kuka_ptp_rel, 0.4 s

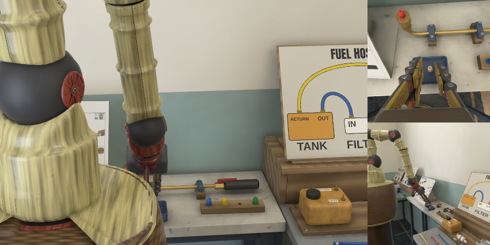R joints 25 -7 89 86 140 25 -166, 487 -128 81, 57 4 -82, 6 -100 0, 24. Torso joints 415. Camera -774 -200 748, 93 -1 -36, -2 -100 -1

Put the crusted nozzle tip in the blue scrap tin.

PTP_REL {A1 3.15, A2 -12.85, A3 -6.03, A4 14.61, A5 -11.34, A6 -2.41, A7 9.05}
GRIP(45.2)
SET_torso({t1 0.9})
